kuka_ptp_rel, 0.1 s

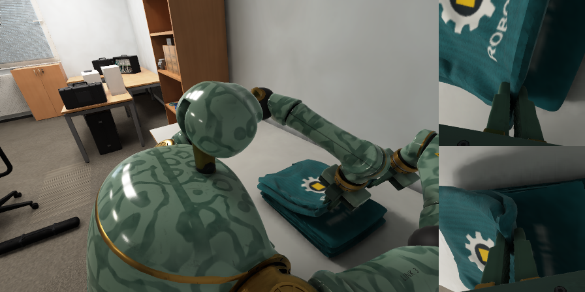R joints 97 13 -63 52 -122 105 4, 672 -45 142, 0 50 -87, 0 -87 -50, 7. L joints 134 -11 -114 80 150 -106 112, 485 -41 145, 9 32 -94, 0 -95 -32, 7. Torso joints 195. Base. Camera 11 -322 623, 38 79 -48, 88 -47 -9

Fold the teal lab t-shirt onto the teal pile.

R: PTP_REL {A1 -0.77, A2 0.81, A3 0.07, A4 0.63, A5 0.04, A6 -0.36, A7 -0.28}
R: GRIP(5.2)
L: PTP_REL {A1 -1.92, A2 -1.20, A3 0.65, A4 -1.83, A5 -0.37, A6 -2.12, A7 1.13}
L: GRIP(5.3)
